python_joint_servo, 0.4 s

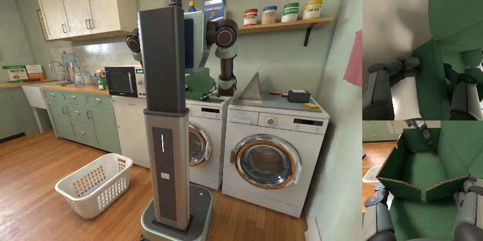R joints 26 0 63 66 -78 1, 598 -32 883, 19 89 -40, 98 -19 3, 126, tips 0 -74 145, 12 79 143, -12 75 145. L joints 31 6 66 44 -74 71, 674 153 885, 40 -58 -71, -35 -81 47, 18, tips 0 21 132, 12 -13 128, -12 -17 128. Torso joints 745. Base. Camera -799 -339 1195, 88 33 -35, 35 -94 -3
right.servo_j([0.447, 0.008, 1.096, 1.161, -1.368, 0.018])
right.gripper.move(0.126)
right.move_thumb(0.000, -0.074, 0.145)
right.move_index(0.012, 0.079, 0.143)
right.move_middle(-0.012, 0.075, 0.145)
left.servo_j([0.549, 0.109, 1.161, 0.764, -1.299, 1.236])
left.gripper.move(0.018)
left.move_thumb(0.000, 0.021, 0.132)
left.move_index(0.012, -0.013, 0.128)
left.move_middle(-0.012, -0.017, 0.128)
torso.move(0.745)
base.move(0.000, 0.000, 0.000)

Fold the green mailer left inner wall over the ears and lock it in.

right.servo_j([0.449, 0.008, 1.090, 1.160, -1.373, 0.013])
right.gripper.move(0.119)
right.move_thumb(0.000, -0.056, 0.150)
right.move_index(0.012, 0.064, 0.149)
right.move_middle(-0.012, 0.060, 0.150)
left.servo_j([0.572, 0.144, 1.079, 0.924, -1.294, 1.213])
left.gripper.move(0.003)
left.move_thumb(0.000, 0.004, 0.119)
left.move_index(0.012, -0.008, 0.126)
left.move_middle(-0.012, -0.007, 0.126)
